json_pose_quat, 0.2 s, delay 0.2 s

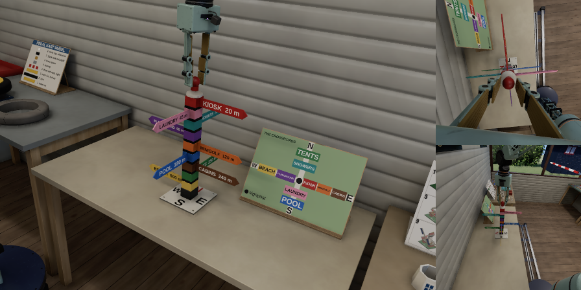R 545 -684 500, 0 0 -100, -97 24 0, 46. Camera -446 -1372 839, 78 45 -44, 53 -84 8
{"arm": {"position": [0.545, -0.684, 0.500], "rotation": [0.001, 0.616, -0.787, 0.000], "gripper": 0.046}}

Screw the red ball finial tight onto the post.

{"arm": {"rotation": [0.001, 0.617, -0.787, 0.000], "gripper": 0.021}}
